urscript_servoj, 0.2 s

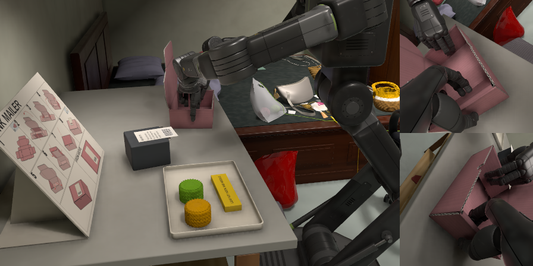R joints 16 50 -24 101 74 -62 -76, 440 -278 829, 38 -11 -92, 6 99 -9, 5, tips 15 37 124, 23 57 125, 6 57 124, -10 43 56, -22 42 51. L joints 72 15 -95 80 90 -45 -33, 440 -76 845, 5 3 -100, 3 100 3, 37, tips 15 -23 124, 24 -73 125, 6 -76 126, -10 -40 66, -22 -39 59. Torso joints 341. Base. Camera 354 1215 1333, 5 -92 -40, -100 -4 -3
servoj([0.2871, 0.8770, -0.4271, 1.7632, 1.2880, -1.0757, -1.3229]) # right
rq_move(243) # right
set_thumb([0.015, 0.037, 0.124]) # right
set_index([0.023, 0.057, 0.125]) # right
set_middle([0.006, 0.057, 0.124]) # right
set_ring([-0.010, 0.043, 0.056]) # right
set_little([-0.022, 0.042, 0.051]) # right
servoj([1.2571, 0.2588, -1.6642, 1.3943, 1.5638, -0.7793, -0.5769]) # left
rq_move(158) # left
set_thumb([0.015, -0.023, 0.124]) # left
set_index([0.024, -0.073, 0.125]) # left
set_middle([0.006, -0.076, 0.126]) # left
set_ring([-0.010, -0.040, 0.066]) # left
set_little([-0.022, -0.039, 0.059]) # left
set_torso([0.341])
set_base([0.000, 0.000, 0.0000])

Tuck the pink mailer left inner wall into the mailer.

servoj([0.2861, 0.8726, -0.4297, 1.7531, 1.2920, -1.0755, -1.3300]) # right
rq_move(255) # right
set_thumb([0.018, 0.053, 0.118]) # right
set_index([0.022, 0.050, 0.123]) # right
set_middle([0.006, 0.052, 0.122]) # right
set_ring([-0.010, 0.044, 0.056]) # right
servoj([1.2938, 0.2537, -1.7409, 1.4400, 1.4381, -0.7257, -0.4586]) # left
rq_move(175) # left
set_thumb([0.015, -0.027, 0.124]) # left
set_index([0.023, -0.072, 0.125]) # left
set_middle([0.006, -0.072, 0.125]) # left
set_ring([-0.010, -0.040, 0.064]) # left
set_little([-0.021, -0.039, 0.058]) # left
set_base([0.000, 0.000, 0.0001])
